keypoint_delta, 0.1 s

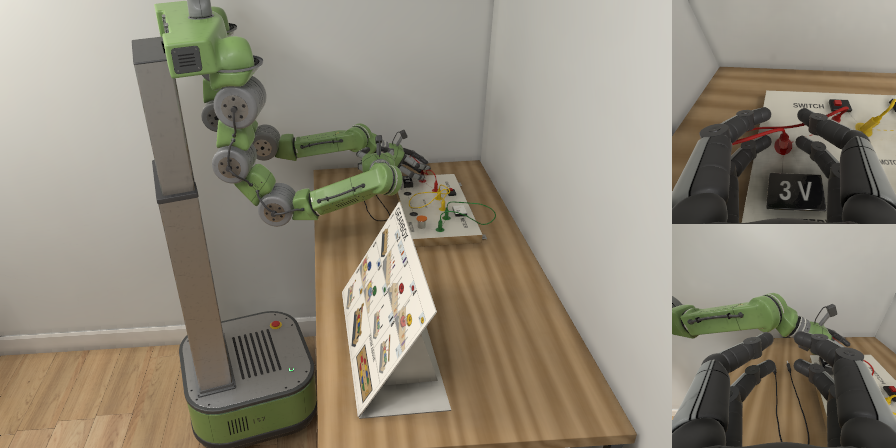R 80 770 1676, -6 17 98, 100 0 6, 22, tips 18 -19 146, 18 19 147, -18 19 147, -18 -19 147. L 250 904 1846, 86 51 5, 6 0 -100, 29, tips 19 22 146, 18 -22 147, -18 -23 147, -18 23 147. Base. Camera 980, -2 51 86, 100 5 0

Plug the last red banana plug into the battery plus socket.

R500500500495500500504500500t500499500i500500500m500500500r500501500 L487489500500500495500500504t500500500i500499500m500500500r500500500 B500500500
